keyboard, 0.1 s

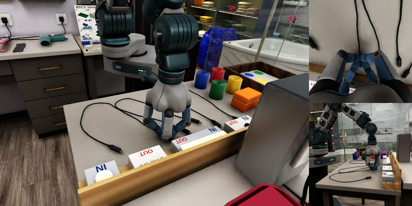R 47 341 400, 0 100 0, 100 0 -2, 6, tips 0 -10 154, 10 0 154, 0 15 155, -13 0 155. Base. Camera 360, 3 53 85, 100 -5 0

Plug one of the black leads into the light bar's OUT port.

> x6 thumb 0 1 0 index -1 0 -1 middle 0 -1 0
